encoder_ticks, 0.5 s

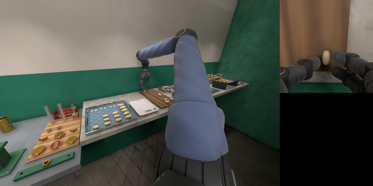R joints -19 128 -8 72 -72 44 24, 599 -916 63, 0 0 -100, 52 85 0, 20, tips 0 -22 177, 15 21 178, -15 21 179. Torso joints 373. Base. Head -56 22. Camera 105 -85 405, 51 -77 -38, -83 -56 0
1831,3510,1952,2863,1234,2546,2324,20,0,-22,177,15,21,178,-15,21,179,373,0,0,2048,1409,2301

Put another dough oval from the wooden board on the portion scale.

1829,3500,1955,2870,1241,2533,2333,20,0,-22,177,15,21,178,-15,21,179,373,0,0,2048,1410,2301
